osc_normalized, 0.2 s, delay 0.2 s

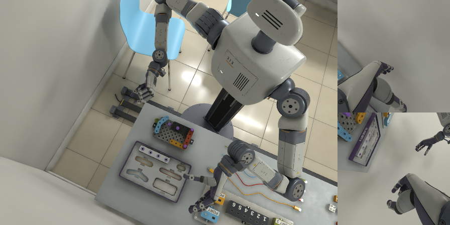R 454 -250 262, 93 -20 -29, 24 97 10, 12, tips 15 27 124, 15 66 125, 6 44 75, -10 40 66, -21 39 60. L 568 214 441, 83 -53 -19, -45 -82 35, 96, tips 15 12 123, 21 -106 124, 4 -106 125, -13 -107 122, -28 -104 102. Base. Camera 695 161 1312, -28 -23 -93, -76 65 7

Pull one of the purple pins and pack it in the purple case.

[-0.047, 0.167, -0.102, 0.133, 0.183, -0.019, 0.73, 0.000, 0.000, 0.000, 0.000, 0.000, 0.000, 0.000, 0.000, 0.000, 0.000, 0.000, 0.000, 0.000, 0.000, 0.000, 0.000, 0.000, 0.000, 0.000, 0.000, 0.000, -1.00, 0.000, 0.000, 0.000, 0.000, 0.000, 0.000, 0.000, 0.000, 0.000, 0.000, 0.000, 0.000, 0.000, 0.000, 0.000, 0.000, 0.000, 0.000]
